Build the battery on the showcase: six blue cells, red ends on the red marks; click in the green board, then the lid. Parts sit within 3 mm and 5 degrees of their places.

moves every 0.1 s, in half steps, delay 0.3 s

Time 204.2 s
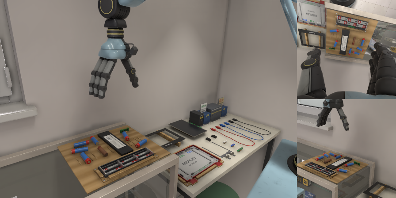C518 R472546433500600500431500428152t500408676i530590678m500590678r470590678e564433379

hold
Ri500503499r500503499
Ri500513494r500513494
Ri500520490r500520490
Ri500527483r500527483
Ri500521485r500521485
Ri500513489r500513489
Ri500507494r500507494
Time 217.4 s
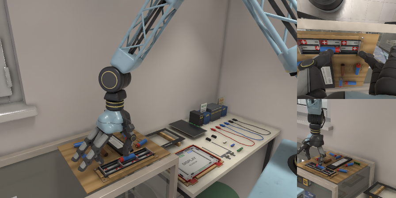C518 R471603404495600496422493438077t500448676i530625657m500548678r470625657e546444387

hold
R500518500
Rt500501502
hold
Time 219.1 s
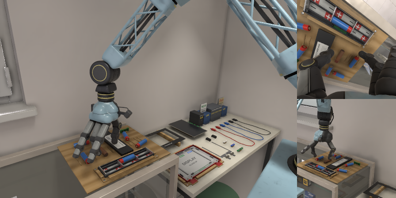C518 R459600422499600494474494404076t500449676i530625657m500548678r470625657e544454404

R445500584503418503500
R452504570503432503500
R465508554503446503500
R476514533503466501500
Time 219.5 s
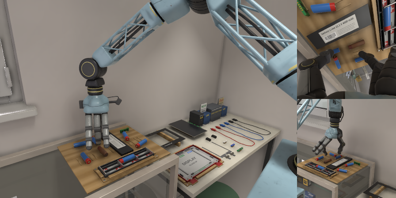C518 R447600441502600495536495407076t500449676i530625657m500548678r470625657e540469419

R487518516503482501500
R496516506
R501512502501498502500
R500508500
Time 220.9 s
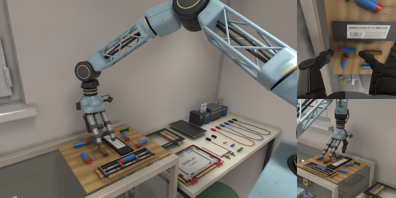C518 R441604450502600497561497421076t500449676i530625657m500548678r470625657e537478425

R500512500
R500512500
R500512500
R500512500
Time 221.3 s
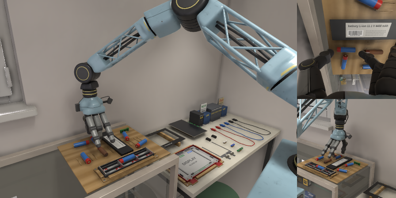C518 R441606448502600497560497420076t500449676i530625657m500548678r470625657e536479425

R500512500
R500508500
hold
hold
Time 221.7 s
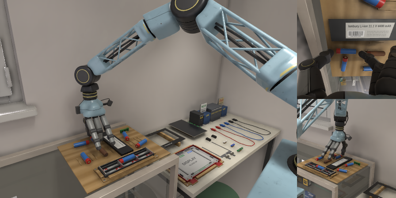C518 R441609449502600497560497420076t500449676i530625657m500548678r470625657e536481425

hold
Rt500504500i500501499m500495500r500501499
hold
Rm500495500
Ri500501499m500495500r500501499
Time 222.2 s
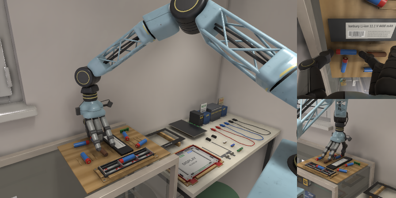C518 R441609449502600497560497420076t500449676i530625657m500548678r470625657e536481425

Rm500495500
Rm500496500
Rm500496500
Rm500496500
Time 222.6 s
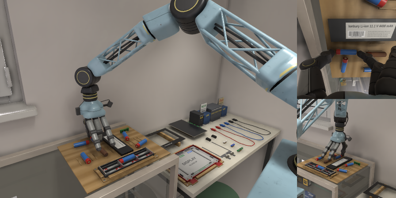C518 R441609449502600497560497420066t500452676i530626656m500542678r470626656e536481425

Rm500496500
Rt500502500m500496500
Rm500496500
Rt500503500m500496500
Rt500504500m500495500
R500492500t500505500
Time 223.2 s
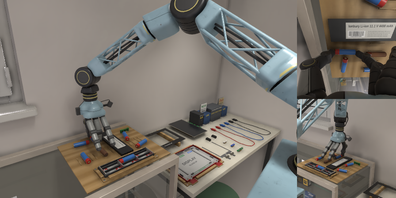C518 R441609449502600497560497420062t500452676i530626655m500538678r470626655e536481425

R500482500m500494499
R503468497500504500500
R508458493500508500500
R519458482500518500500
R533466470500532500500
R551480454499550498500
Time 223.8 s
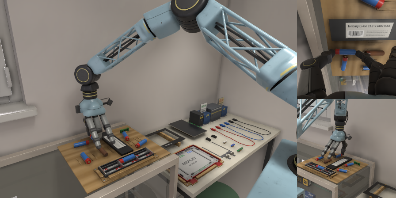C518 R441605448502600497558497419061t500453676i530626655m500538679r470626655e537477424

R567490440499566498500
R579498426499578498500
R587498421500586500500
R594498416499590498500
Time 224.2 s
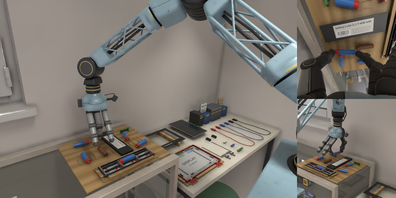C518 R449599441501600497534497406061t500453676i530626655m500538679r470626655e543465416

R596498415499592498500
R587498421499586498500
R577498429499578498500
R564502443497562499500
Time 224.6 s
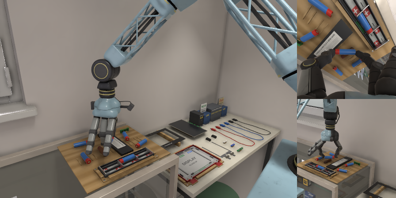C518 R467599424499600497473497404061t500453676i530626655m500538679r470626655e549449400

R548506458497546499500
R528510474499528498500
R514514486499514498500
R505514496
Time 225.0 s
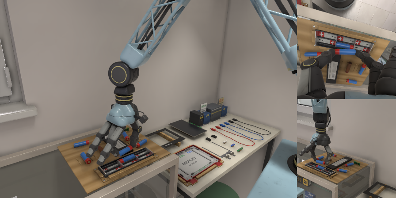C518 R482600410497600498428496430061t500453676i530626655m500538679r470626655e553440387

R502510499
R500504500
hold
hold
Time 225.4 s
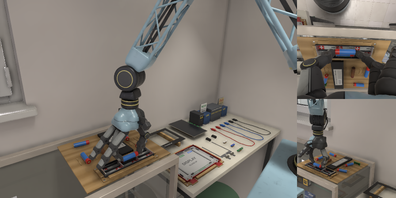C518 R485602407497600498422496438061t500453676i530626655m500538679r470626655e552440387

hold
R500500500
hold
R498504501
R498508501
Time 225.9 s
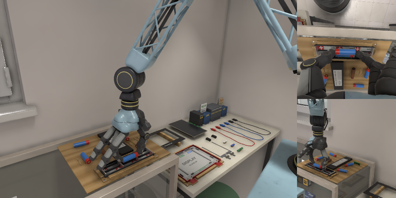C518 R484602407497600498422496437061t500453676i530626655m500538679r470626655e552441387

R500510500
R500510500
R501508502
R501506502
hold
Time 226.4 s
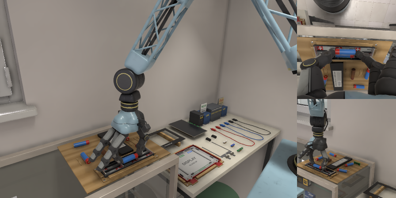C518 R484604407497600498422496437061t500453676i530626655m500538679r470626655e550442388

hold
hold
hold
R500502500t500500499m500498500
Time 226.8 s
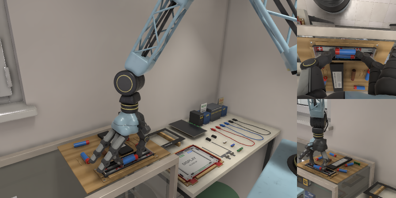C518 R484605408497600498422496437061t500453676i530626655m500538679r470626655e550442388

R500504500t500499500m500499500
Rm500501500
hold
Rt500499500m500501500
Rm500502500
R503494501t500495500m500505500
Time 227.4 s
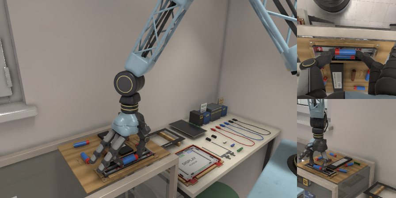C518 R484606408497600498422496437064t500452676i530626655m500539679r470626655e550442388

R500484500t500494500i500499501m500510500r500499501
R497472497
R493468492499500503500t500498500m500505499
R480474482t500501500i500499501r500499501
R469484471497500503500t500502500
R459494467497500503500
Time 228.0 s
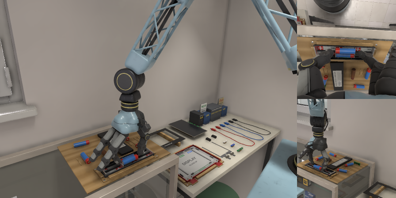C518 R484602407497600498422496437078t500447676i530626656m500548679r470626656e553440386

R461500466497500503500t500502500
R473504476
R489508487
R497516497
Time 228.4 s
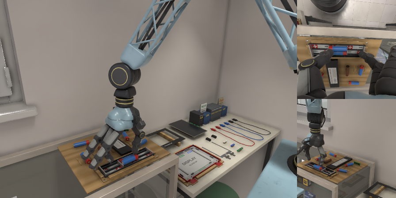C518 R477599402495600496422493437078t500448676i530625657m500549678r470625657e551440385

R500520500
R500522500
R500524500
R500522500
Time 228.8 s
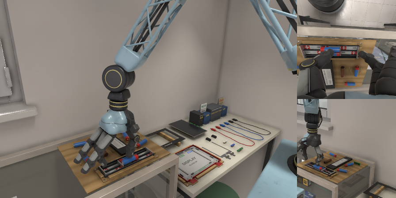C518 R475601399494600496422493438077t500449676i530625657m500549678r470625657e548442385

R500518500
hold
hold
R500508500
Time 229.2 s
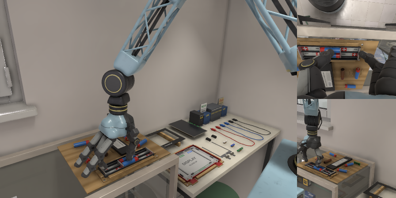C518 R475604399495600497422494438076t500450675i530625657m500549678r470625657e546443385

R500500500t500499501
R500490500495500504500
R499480503495504504500
R490478506497516503500
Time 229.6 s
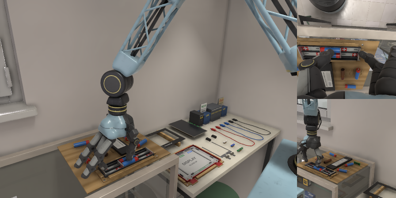C518 R474604399496600497422495438076t500449675i530625657m500549678r470625657e546443385

R478484511500530500500
R463494516500548500500t500501500
R453500523501564497500
R443500529501580497500e445518464
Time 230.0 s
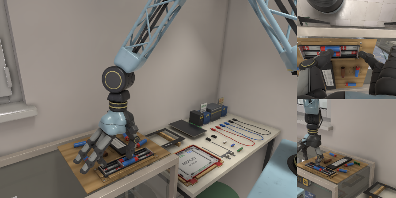C518 R473600400494600496418492444077t500448676i530625657m500549678r470625657e547442384

R433500531501590497500
R427500533501596497500
R428502535501598497500
R431500533501592497500
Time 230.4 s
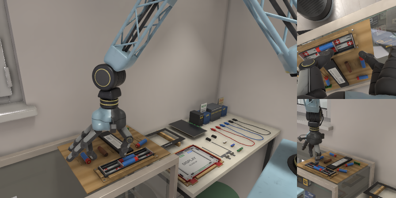C518 R463600405494600499401494490077t500449676i530625657m500549678r470625657e537445378

R438500528501582497500
R451504523502566499500
R464508518500550500500
R478514511501530502500
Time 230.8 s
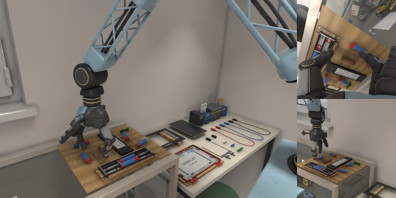C518 R448600412497600502416497554077t500449676i530625657m500549678r470625657e524453372

R490518506501514502500
R497516503
R501510502
R500506500500500500500
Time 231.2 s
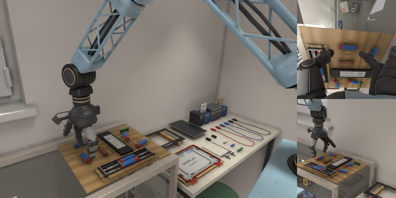C518 R442602415498600502437497578077t500449676i530625657m500549678r470625657e519457370

hold
hold
hold
hold
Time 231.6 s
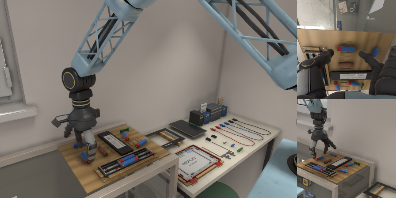C518 R441604415498600502438497579077t500449676i530625657m500549678r470625657e518458371

R501504497
R500508496
R499512498
R500512500
R500512500
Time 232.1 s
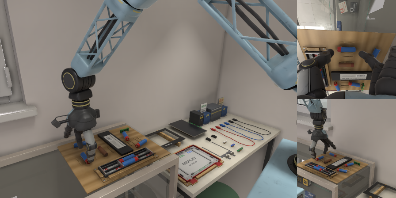C518 R441605415498600502438497579077t500449676i530625657m500549678r470625657e518459370

R500510500
R500510500
R500512500
R502512499
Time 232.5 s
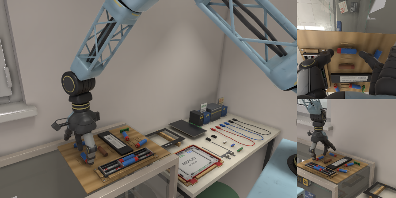C518 R441607415498600502438497579077t500449676i530625657m500549678r470625657e516460371

hold
hold
hold
Rt500504500i500501499m500495500r500501499
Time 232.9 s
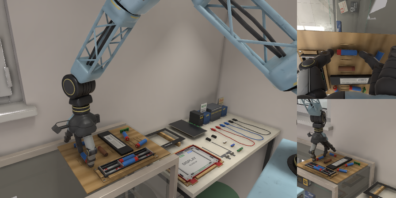C518 R441609415498600502438497579077t500449676i530625657m500549678r470625657e516461371

hold
Rm500495500
Ri500501499m500495500r500501499
Rm500495500
Rm500495500
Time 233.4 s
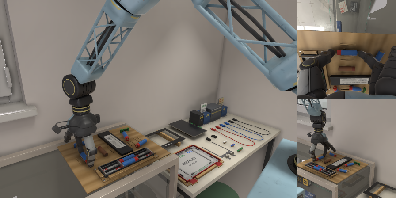C518 R441609415498600502438497579069t500452676i530626656m500545678r470626656e516461371

Rm500495500
Rm500495500
Rm500495500
Rt500502499
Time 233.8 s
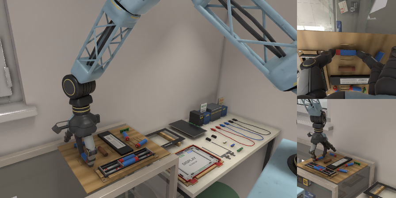C518 R441609415498600502438497579064t500452676i530626655m500540678r470626655e516461371

Rt500503499m500495500
Rt500504499m500495500
R500498500t500505499m500494499
R500492500m500493499
R500482500500502500500t500505499
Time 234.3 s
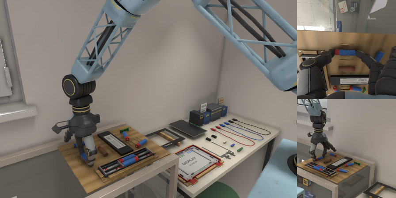C518 R441609415498600502438497579062t500453676i530626655m500537679r470626655e516461371

R503468501500504500500
R504458499500508500500
R511458496502518499500
R522468489502534499500
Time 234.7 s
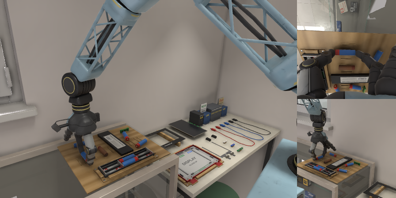C518 R442606415498600502439497579061t500453675i530626655m500537679r470626655e517459370

R532482483503552501500
R541492480503568501500
R553498475502580499500
R556498472504590499500
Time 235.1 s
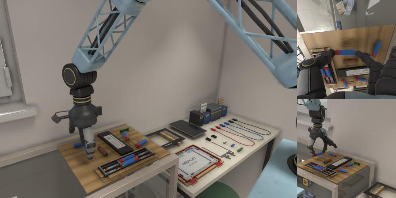C518 R445599413498600504459496591061t500453675i530626655m500537679r470626655e521454364

R559500470504594499500
R557500471504594499500
R554500474503586497500
R548500479503576497500
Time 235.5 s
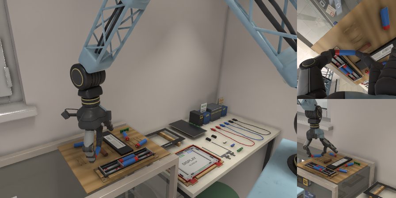C518 R457599407501600506520494598061t500453675i530626655m500537679r470626655e522450352

R538502483501560497500
R527504487501546497500
R517508493501528497500
R507512495501512497500
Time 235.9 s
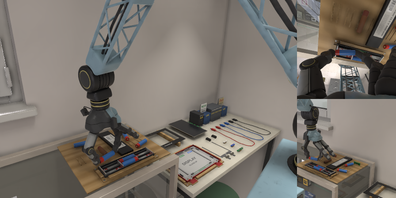C518 R467599402505600506569492572061t500453675i530626655m500537679r470626655e523449342

R504512499
R503508501
R503504501500500500500
R500500500
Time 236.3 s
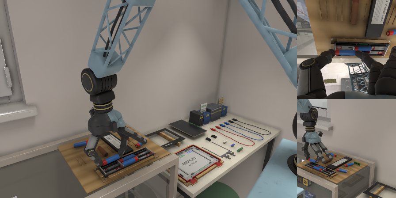C518 R469601401507600506578491562061t500453675i530626655m500537679r470626655e522450340

hold
hold
hold
R500500500500502500500
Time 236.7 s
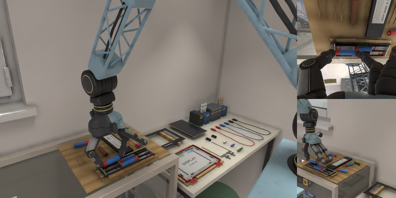C518 R469602401507600506578491562061t500453675i530626655m500537679r470626655e521451340

R498502501
R496504501501502497500
R496508501503502497500
R498512501
R500512500
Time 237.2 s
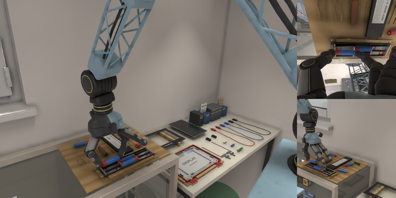C518 R469602402508600506578490561061t500453675i530626655m500537679r470626655e521451340

R500510500
R500506500
R500504500
Rt500500501m500496499
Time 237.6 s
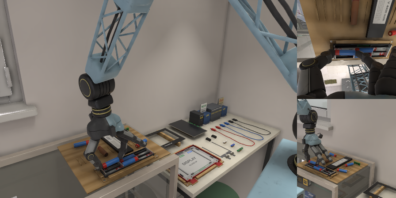C518 R468605402509599507579489561061t500453675i530626655m500537679r470626655e519453339

hold
Rt500501502
Rt500503501
Rt500504501
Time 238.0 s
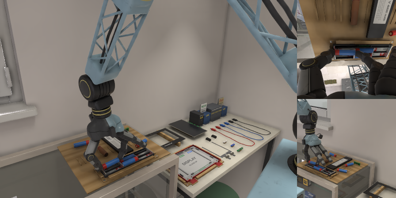C518 R468605402509599507579489561062t500452676i530626655m500537678r470626655e518453339

Rt500506499
Rt500504499m500497500
Rt500501500m500499500
R502502499t500498500m500499500
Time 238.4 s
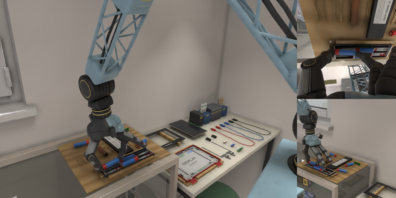C518 R468605402509599507579489561062t500453677i530626655m500538678r470626655e518453339

Rm500501500
Rt500498500
Rt500498500m500502500
Rt500496500m500504500
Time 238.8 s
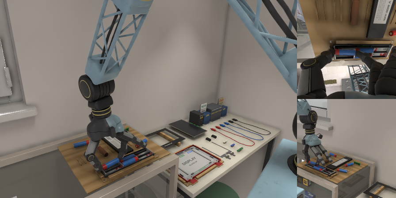C518 R468605402509599507579489561063t500451677i530626655m500538678r470626655e518453339

R503494501t500493500m500511500
R503484501t500495499i500499501m500515500r500499501
R506472504t500498499m500510500
R512468508t500501499m500503500
